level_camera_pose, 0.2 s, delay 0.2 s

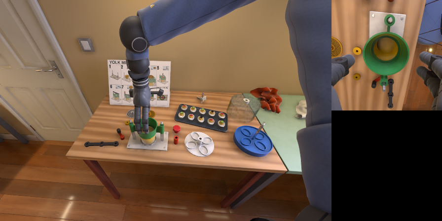R -95 451 442, 0 100 -3, -5 -3 -100, 120, tips 0 -72 176, 15 70 178, -15 71 178. Base. Camera 620, 0 67 74, 100 0 0
R476613361500600497495497400120t500500500i500500500m500500500 B500500500

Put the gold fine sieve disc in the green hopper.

R476613362500600496495496400114t500505500i500496500m500496500
